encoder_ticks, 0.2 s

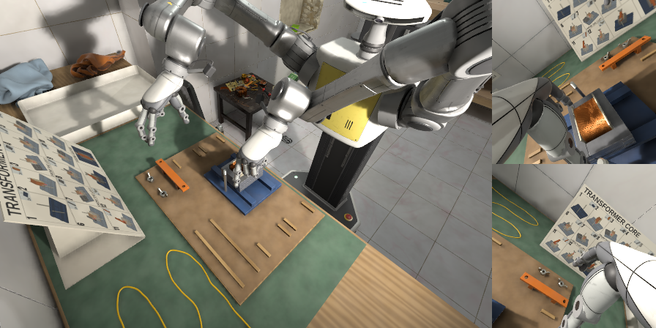R joints 119 70 -105 95 -87 58 -132, 655 -209 179, 0 0 -100, 100 4 0, 104, tips 9 -9 133, 26 111 135, 7 111 135, -11 44 71. L joints 134 39 -119 133 70 -57 131, 534 -9 86, 1 -1 -100, -100 -9 -1, 67, tips 9 7 134, 16 -105 136, 7 -48 68, -11 -47 60. Torso joints 562. Base. Camera 844 303 602, -46 -49 -74, -75 66 3
3396,2844,858,3133,1063,2708,552,104,9,-9,133,26,111,135,7,111,135,-11,44,71,3569,2488,696,3558,2841,1397,3535,67,9,7,134,16,-105,136,7,-48,68,-11,-47,60,562,0,0,2048

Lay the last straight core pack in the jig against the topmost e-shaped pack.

3383,2831,854,3130,1050,2693,565,88,10,1,133,26,103,135,7,102,135,-11,44,70,3594,2508,695,3560,2868,1411,3502,66,9,6,134,17,-104,136,7,-48,68,-11,-46,60,562,0,0,2048
